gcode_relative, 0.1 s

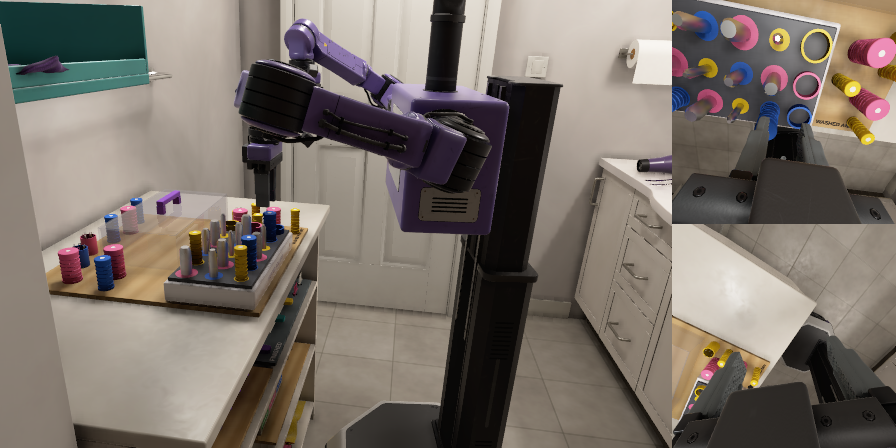R 353 -371 1063, 0 0 -100, -83 -55 0, 94. L 400 2 943, 0 0 -100, -16 -99 0, 34. Camera 254 1028 1266, -1 -94 -34, -100 -1 4

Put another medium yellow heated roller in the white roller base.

T2 G91 G1 X6.5 Y-18.0 Z-9.1 A0.1 B0.1 C-0.5 S33.7
